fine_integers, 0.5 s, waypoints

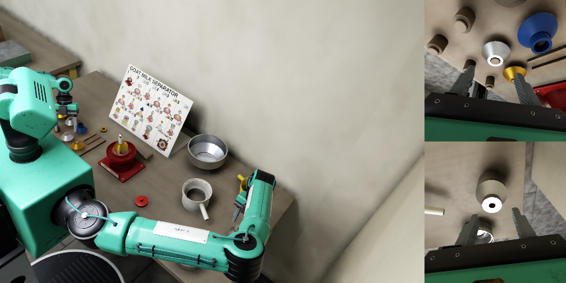R 528 -487 109, -27 -1 -96, 3 -100 1, 58. L 395 417 68, -29 -30 -91, 72 -70 0, 71. Base. Camera -200 -720 1171, 63 38 -67, 62 -77 15
52831,-48652,10927,31036,390,-4241,5815,39489,41682,6827,26828,11287,-5899,7059,0,0,0

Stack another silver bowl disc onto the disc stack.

52857,-48685,10883,31049,392,-4250,5815,39441,42021,2400,26831,11312,-6017,7059,2,-8,-1
